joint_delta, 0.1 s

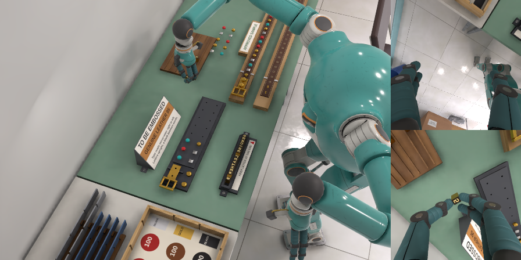R joints 125 70 -94 90 108 -82 -85, 562 -238 102, -3 1 -100, -63 78 3, 8, tips 0 -13 145, 12 14 147, -12 11 146. L joints -22 95 79 109 -72 115 -66, 330 480 234, 0 0 -100, 0 -100 0, 126, tips 0 75 145, 12 -74 147, -12 -74 147. Torso joints 368. Base. Camera 634 978 1394, -5 -60 -80, -100 9 0

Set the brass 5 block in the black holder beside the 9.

R515444507525507508586492t500502499i500497499m500500500 L500499499500500499500500 B500500500
